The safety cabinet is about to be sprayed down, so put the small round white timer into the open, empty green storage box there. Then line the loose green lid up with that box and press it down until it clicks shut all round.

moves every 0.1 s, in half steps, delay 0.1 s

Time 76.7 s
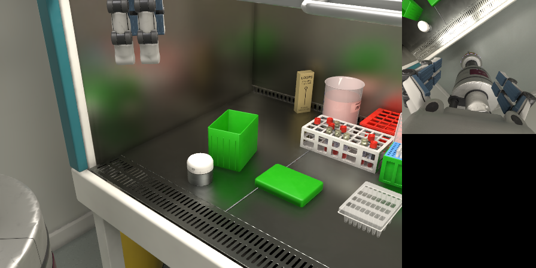C529 R480540380500600500503500400120e407461347

hold
R500504500
R500516500e500514500
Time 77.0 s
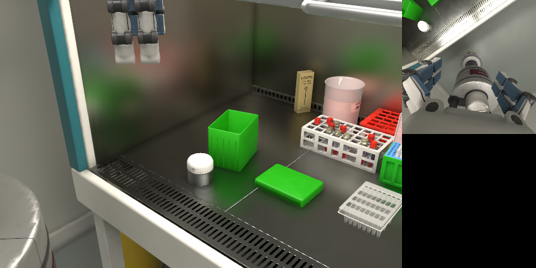C529 R480540380500600500503500400120e407461347

R500530500e500532500
R500544500e500544500
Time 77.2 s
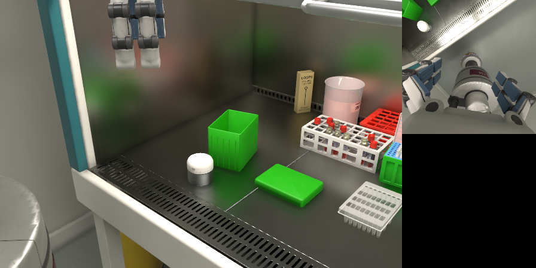C529 R480543380500600500503500400120e407462347

R500552500e500544500
R500552500e502544500
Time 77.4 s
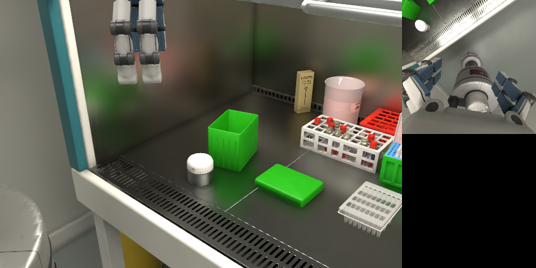C529 R480548380500600500503500400120e407467347

R500548500e500544500
R500544500e500544500
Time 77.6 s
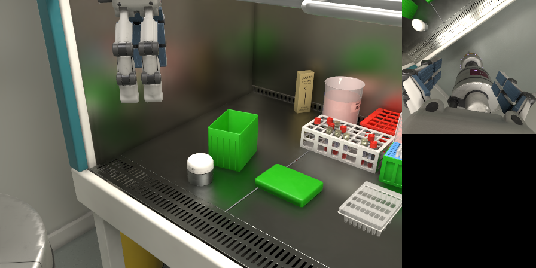C529 R480553380500600500503500400120e407471347

R500542500e500544500
R500542500e500542500
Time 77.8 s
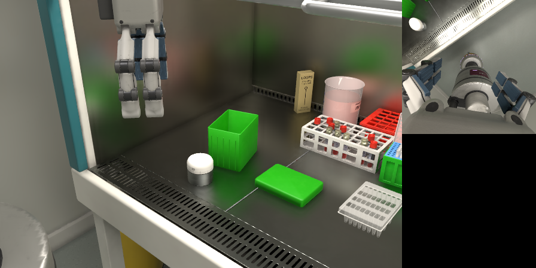C529 R480558380500600500503500400120e407476347

R500540500e500542500
R500540500e500542500
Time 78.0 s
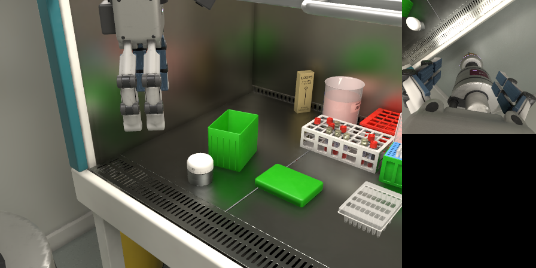C529 R480562380500600500503500400120e407480347

R500542500e500544500
R500538500e498544500
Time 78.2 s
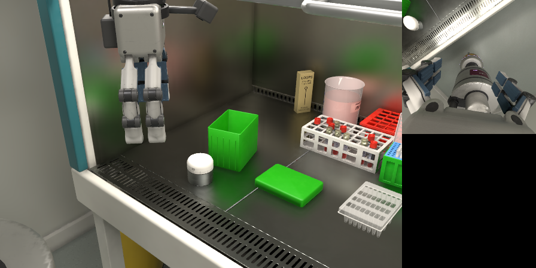C529 R480567380500600500503500400120e407485347

R500526500e498540498
R500512500e498522498
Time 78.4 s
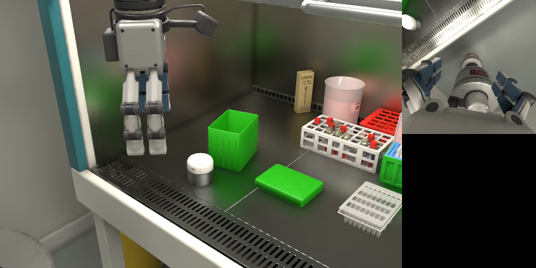C529 R480571380500600500503500400120e407489347

hold
hold
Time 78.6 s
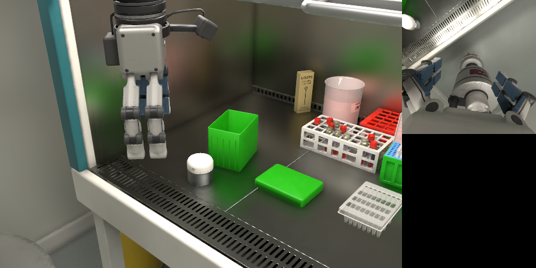C529 R480571380500600500503500400120e407492347

hold
hold
R499530504498492511462
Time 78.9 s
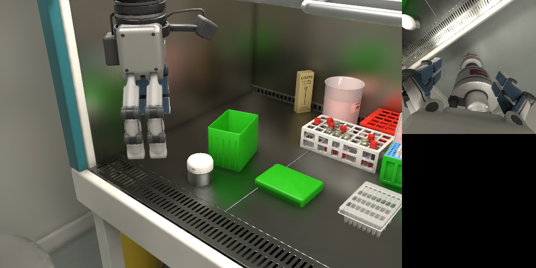C529 R480571380500600500503500400120e407492347

R498560511498486519500
R502586518498480527500
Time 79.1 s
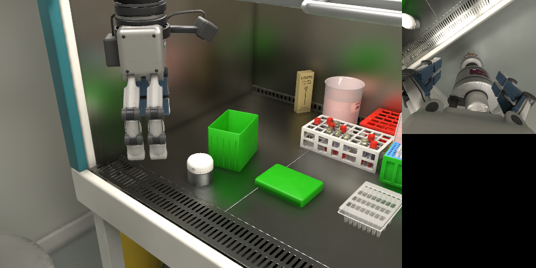C529 R480575380495600499507500400118e412492349

R503596522498478529500
R506604527497478531500
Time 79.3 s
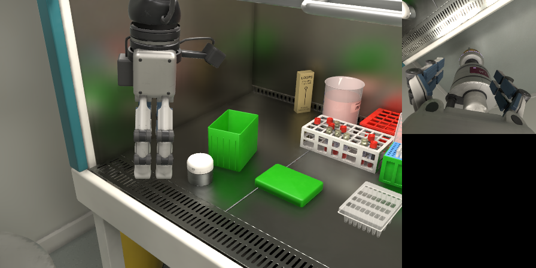C529 R480582382488599498512500401108e417492351

R512606532497478531500
R515606538499476531500
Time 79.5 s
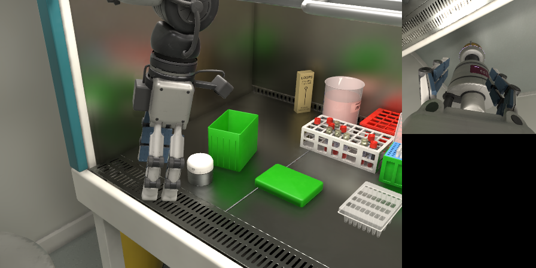C529 R481593384477597496520500402090e428494357

R518602543498476529500
R521598548498476527500
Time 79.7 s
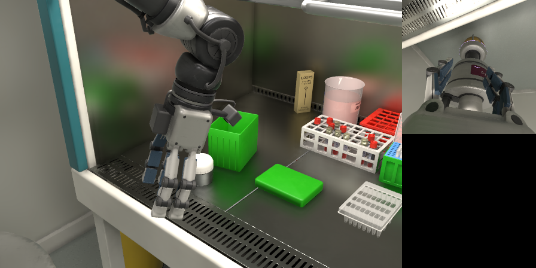C529 R482604388466594492529502404082e442499363

R523594556498476527500
R523586563500472525500
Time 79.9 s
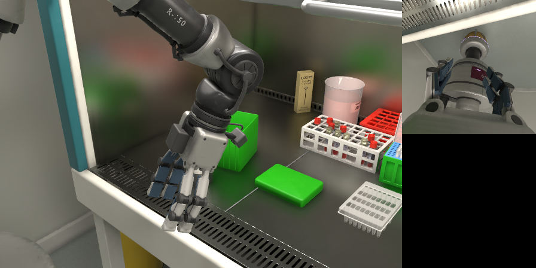C529 R485614393457589488537505407082e454507371

R521578571501468520500
R520558579501466514500
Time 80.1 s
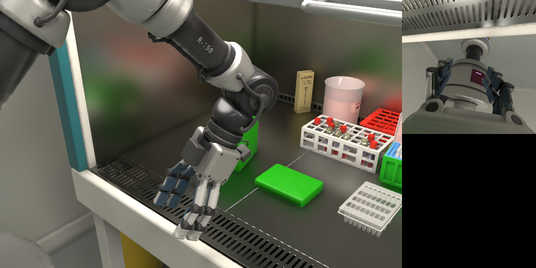C529 R488626402449584481548509413082e467522384

R520540586504464507500
R520520594508462500500
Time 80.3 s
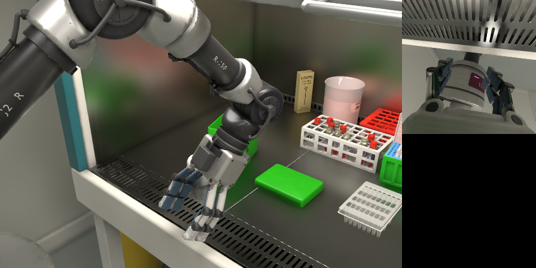C529 R489630408447582476555511417082e469527387

R518506594511462493500
R515498591512464489500
